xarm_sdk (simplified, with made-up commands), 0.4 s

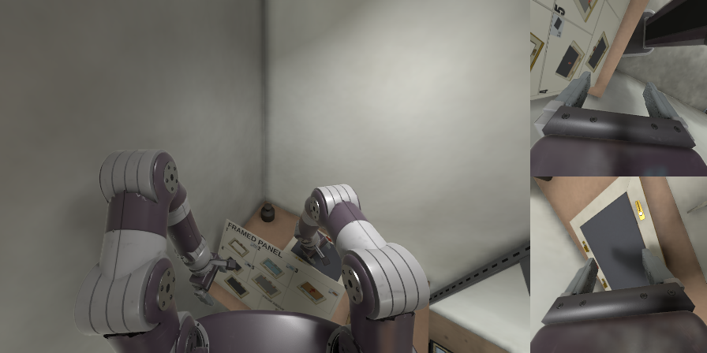R 416 -214 106, 9 -42 -90, -58 72 -39, 80. L 248 173 200, -10 -16 -98, -97 24 6, 94. Base. Camera 25 3 911, 73 2 -69, 3 -100 0
right.set_servo_cartesian([415.5, -214.1, 105.9, -156.6, -10.3, -145.5])
right.set_gripper_position(721)
left.set_servo_cartesian([248.1, 173.2, 199.8, 176.7, -10.0, -103.3])
left.set_gripper_position(850)
base.move(0.0, 0.0, 0.0)

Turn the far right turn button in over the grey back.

right.set_servo_cartesian([422.5, -248.7, 109.9, -156.3, 6.3, -181.9])
right.set_gripper_position(578)
left.set_servo_cartesian([248.2, 173.1, 199.8, 176.7, -10.0, -103.3])
base.move(-0.2, -0.1, 0.0)
